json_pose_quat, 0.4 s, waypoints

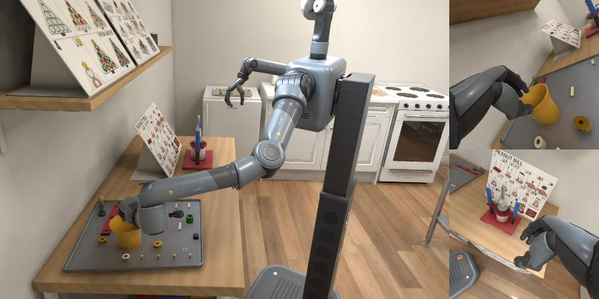R 514 -256 273, -32 13 -94, 83 51 -21, 40, tips 17 18 124, 26 75 125, 6 75 124, -15 75 121. L 389 670 125, 45 -17 -88, -81 32 -48, 26, tips 17 -25 124, 25 -68 125, 6 -68 124, -13 -40 67. Base. Camera -257 1271 739, 44 -81 -40, -87 -49 3
{"right": {"position": [0.514, -0.256, 0.273], "rotation": [0.173, -0.494, -0.852, 0.024], "gripper": 0.040, "thumb": [0.017, 0.018, 0.124], "index": [0.026, 0.075, 0.125], "middle": [0.006, 0.075, 0.124], "ring": [-0.015, 0.075, 0.121]}, "left": {"position": [0.389, 0.670, 0.125], "rotation": [0.142, -0.545, 0.801, -0.206], "gripper": 0.026, "thumb": [0.017, -0.025, 0.124], "index": [0.025, -0.068, 0.125], "middle": [0.006, -0.068, 0.124], "ring": [-0.013, -0.040, 0.067]}, "base": [0.000, 0.000, 0.000]}

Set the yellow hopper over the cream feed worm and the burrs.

{"right": {"position": [0.514, -0.255, 0.273], "middle": [0.006, 0.074, 0.124], "ring": [-0.015, 0.076, 0.121]}, "left": {"position": [0.388, 0.670, 0.084], "rotation": [0.145, -0.544, 0.800, -0.207], "middle": [0.006, -0.067, 0.124]}}
